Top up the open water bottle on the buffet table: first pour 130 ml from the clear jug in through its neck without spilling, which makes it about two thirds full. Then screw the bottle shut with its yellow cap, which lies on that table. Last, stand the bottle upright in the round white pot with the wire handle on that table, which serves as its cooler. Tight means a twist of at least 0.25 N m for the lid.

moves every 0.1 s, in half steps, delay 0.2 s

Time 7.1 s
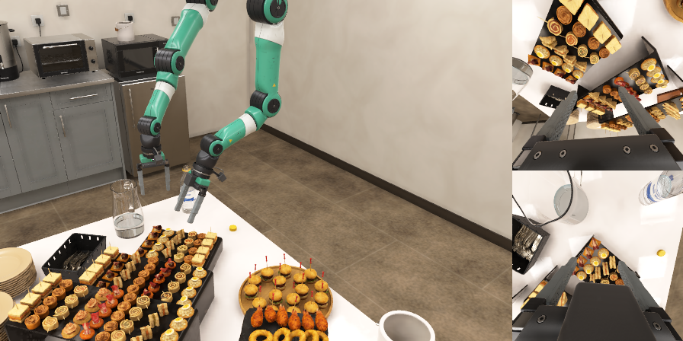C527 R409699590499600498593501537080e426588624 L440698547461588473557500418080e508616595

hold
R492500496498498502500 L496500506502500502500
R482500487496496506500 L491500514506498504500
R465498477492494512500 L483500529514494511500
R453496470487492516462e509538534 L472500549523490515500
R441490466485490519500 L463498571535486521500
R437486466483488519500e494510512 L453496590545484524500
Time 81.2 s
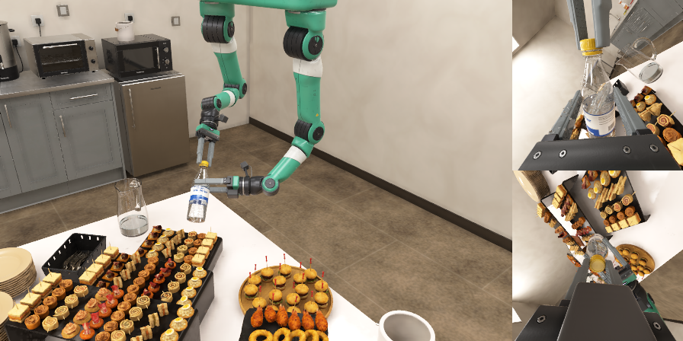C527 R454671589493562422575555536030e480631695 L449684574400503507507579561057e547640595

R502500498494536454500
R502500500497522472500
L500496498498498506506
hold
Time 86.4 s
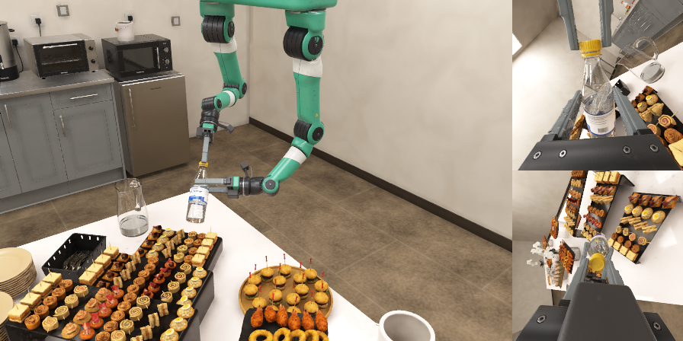C527 R454671589493561421492578562031e480631695 L449684574400502506505579561059e546640595

hold
hold
hold
hold
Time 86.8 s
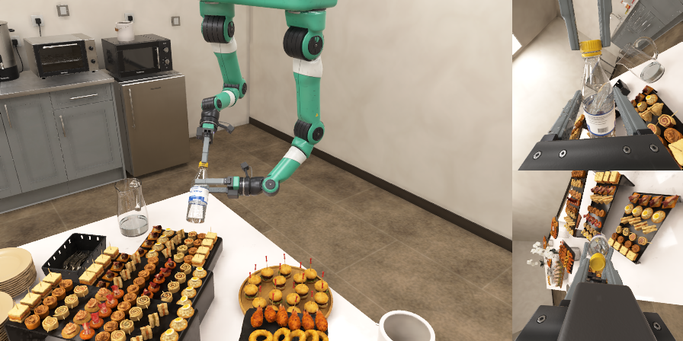C527 R455671589493561421492578561030e480631695 L449684574400502506505579561059e546640595

R500500500499514482500
R500500500497526466500
R500500500497526466500
R500500498497518476500
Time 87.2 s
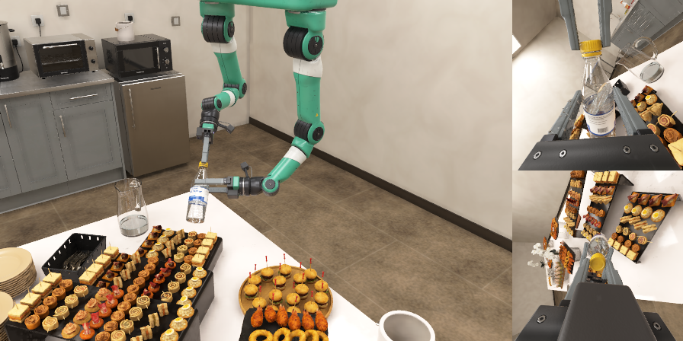C527 R454671589493561421496579562030e480631695 L449684574400503506506579561059e547640595

hold
hold
R502500500
hold
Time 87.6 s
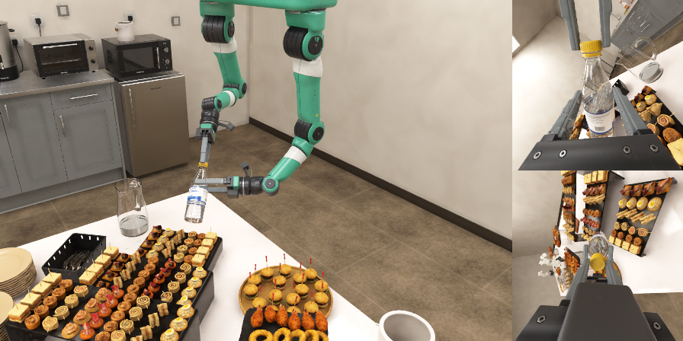C527 R454671589492561421511579560030e480631695 L449684574400503506506579561059e547640595

hold
R502500500502490510500
R502500500503482522500
R500500500503474532500
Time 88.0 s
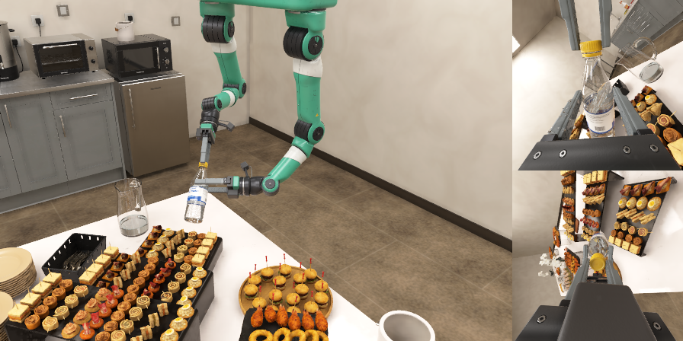C527 R454671589492561421512579560030e480631695 L449684574400503506506579561059e547640595

R500502500505470536500
R498502500503478530500
hold
hold
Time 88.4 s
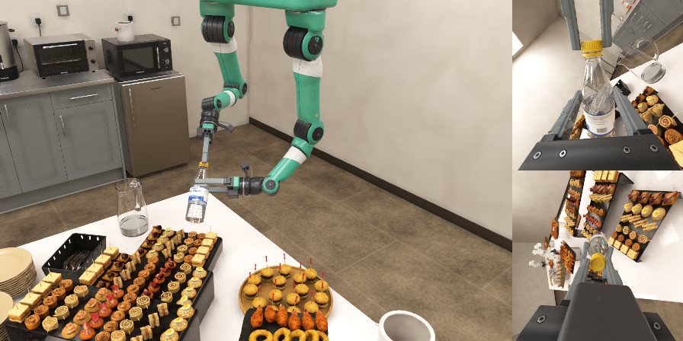C527 R455671589494561421495579561030e480631695 L449683574400501506504579561059e546640595

L500500500498500500500
hold
hold
hold
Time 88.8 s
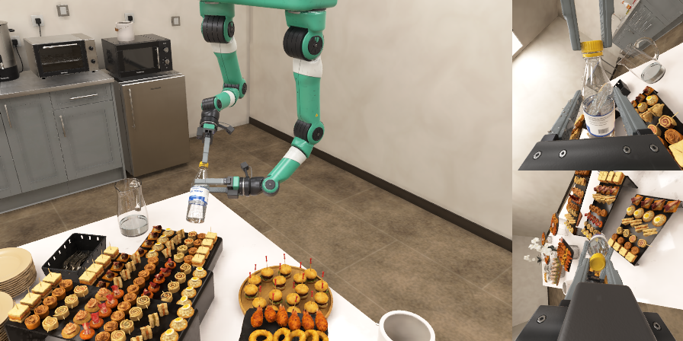C527 R455671589493561421485578561030e480631695 L449683574400501506505579561058e546640595

hold
hold
R496498500
hold
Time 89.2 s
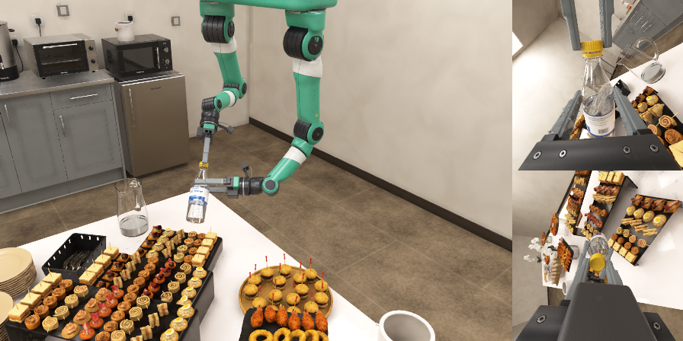C527 R455671589493561421485578561030e480631695 L449684574400501506505579561058e546640595

hold
hold
L502498500498500500504
hold
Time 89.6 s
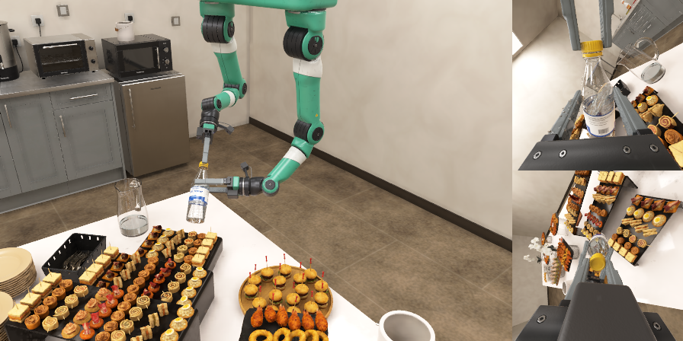C527 R455671589493561421485578561030e480631695 L449683574400501506505579561058e546640595

hold
R496500502
L500500500
hold
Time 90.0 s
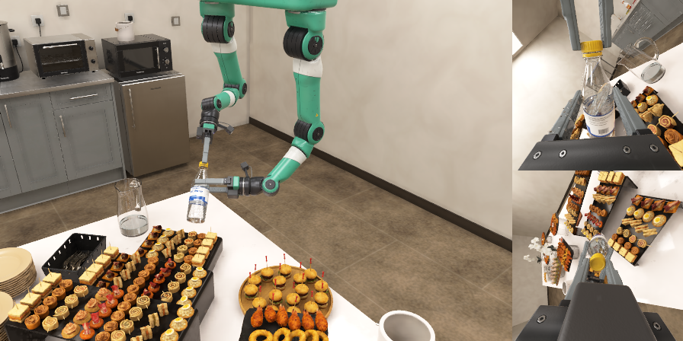C527 R455671589493561421485578561030e480631695 L449683574400502506505579561057e546640595

L500500500498500500504
hold
hold
hold
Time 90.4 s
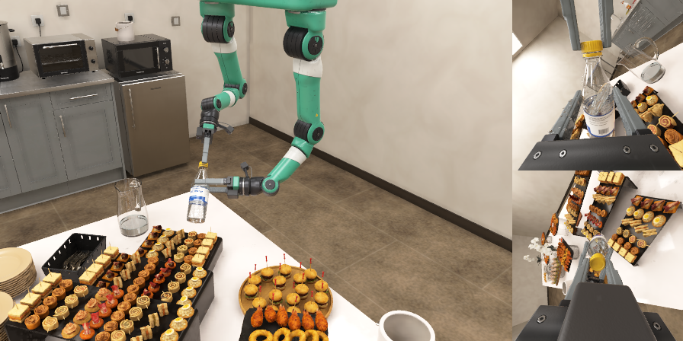C527 R454671589493561421485578561030e480631695 L449683574400502506505579561057e546640595

R498500500500500500516
hold
hold
hold
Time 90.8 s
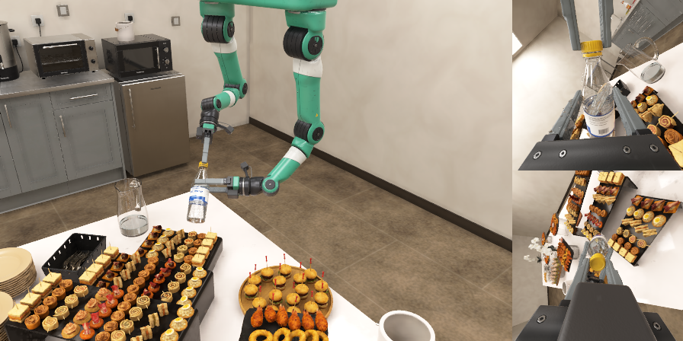C527 R454671589493561421485578561030e481631695 L449683574400502506505579561057e546640595

hold
hold
hold
hold
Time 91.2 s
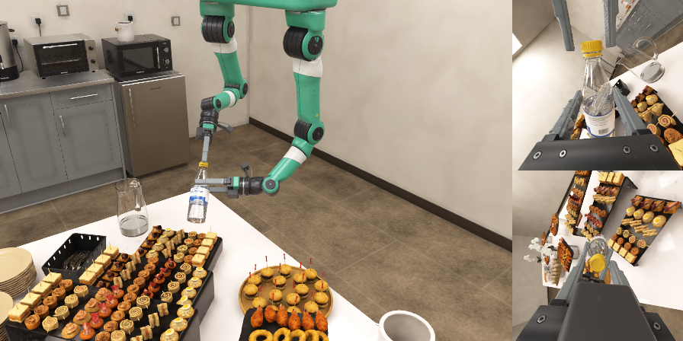C527 R454671589493561421485578561046e481631694 L449684574400502506505579561057e547640595

R500500500503488518500
R500500500506464546500
R500498500507442574500
R500498500509430590500
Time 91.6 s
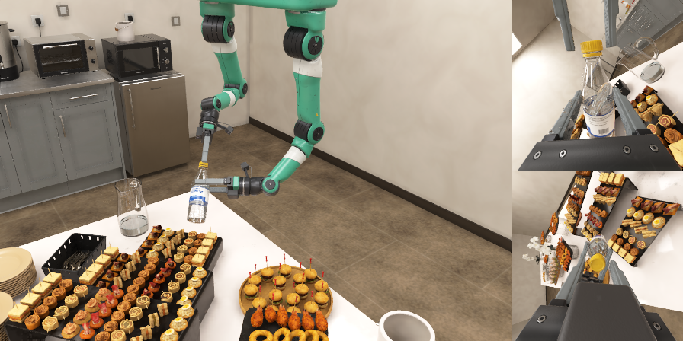C527 R454671589493561421480576561046e481631694 L449684574400502506505579561057e547640595

R500500500508424596500
R500500500508424598500
R498500500510422600500
R500500500510422600500
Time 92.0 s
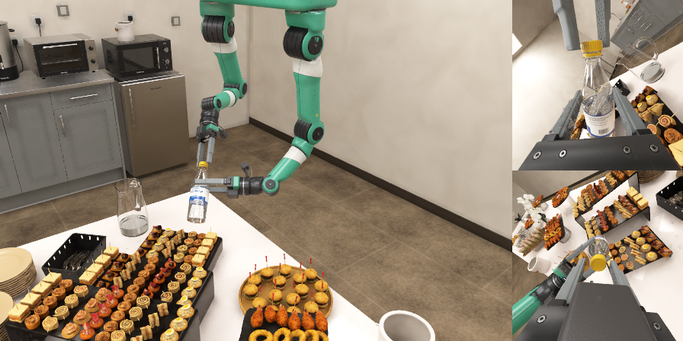C527 R454671589493561421426550545046e480631695 L449684574400502506505579561057e547640595

R500500500509436582500
R500500500504460552500
hold
R500500500500494508500
